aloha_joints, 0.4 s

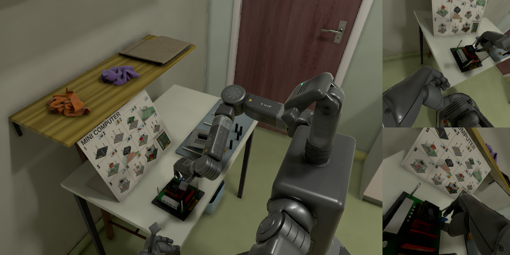R joints 95 11 -110 110 43 -99 118, 461 -18 69, 16 -14 -98, 95 -25 19, 5, tips 15 33 125, 16 62 126, 7 43 74, -10 40 65, -21 39 59. L joints 36 88 -50 118 118 -47 22, 332 255 95, -42 -66 -62, -90 23 37, 20, tips 15 -29 124, 21 -64 125, 4 -64 125, -12 -65 122, -27 -67 109. Torso joints 249. Base. Camera 43 653 990, 37 -67 -64, -87 -49 0
[0.630, 1.529, -0.868, 2.063, 2.063, -0.816, 0.380, 0.20, 0.015, -0.029, 0.124, 0.021, -0.064, 0.125, 0.004, -0.064, 0.125, -0.012, -0.065, 0.122, -0.027, -0.067, 0.109, 1.656, 0.187, -1.917, 1.922, 0.751, -1.722, 2.054, 0.05, 0.015, 0.033, 0.125, 0.016, 0.062, 0.126, 0.007, 0.043, 0.074, -0.010, 0.040, 0.065, -0.021, 0.039, 0.059, 0.249, 0.000, 0.000, 0.000]

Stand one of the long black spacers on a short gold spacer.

[0.631, 1.528, -0.868, 2.065, 2.060, -0.816, 0.384, 0.20, 0.015, -0.029, 0.124, 0.021, -0.064, 0.126, 0.004, -0.064, 0.125, -0.012, -0.065, 0.122, -0.027, -0.067, 0.109, 1.739, 0.371, -1.884, 2.106, 0.783, -1.687, 2.000, 0.11, 0.015, 0.029, 0.125, 0.015, 0.066, 0.126, 0.007, 0.044, 0.073, -0.010, 0.040, 0.065, -0.021, 0.040, 0.059, 0.249, 0.000, 0.000, 0.000]
